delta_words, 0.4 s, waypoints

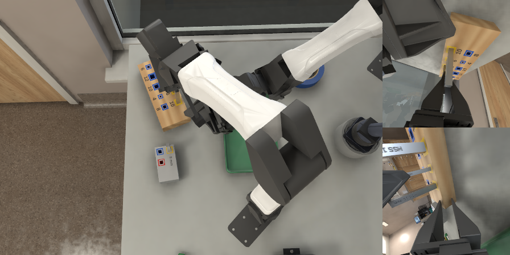R -12 780 278, -75 59 -29, 55 81 21, 23. L -56 729 334, -18 87 45, -93 0 -37, 5. Camera 812, -1 96 29, 100 1 0

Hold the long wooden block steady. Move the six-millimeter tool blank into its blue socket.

R left 2 up 2 near 1 tipleft 1 close 7 L up 21 near 1 tipaway 1 close 5
